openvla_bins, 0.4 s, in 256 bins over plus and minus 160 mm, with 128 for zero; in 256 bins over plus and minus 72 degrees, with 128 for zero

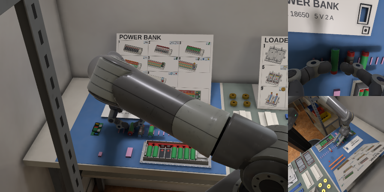R -50 121 1299, 23 81 54, 97 -11 -23, 17, tips 0 -22 158, 30 125 157, 0 19 161, -30 125 157. Base. Camera 860, -5 -82 -57

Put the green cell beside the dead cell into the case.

128 134 134 128 127 128 29 128 128 128 128 128 128 128 128 128 128 128 128 128 128 128
